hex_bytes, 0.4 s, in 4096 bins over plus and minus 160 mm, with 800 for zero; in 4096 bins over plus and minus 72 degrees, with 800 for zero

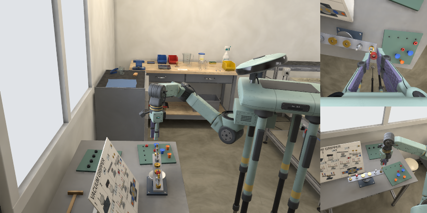R 0 648 1256, 0 100 0, -23 0 97, 17. Base. Camera 860, 1 36 93, 100 -4 0

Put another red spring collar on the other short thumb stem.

80E58386D800800800FFF800800800
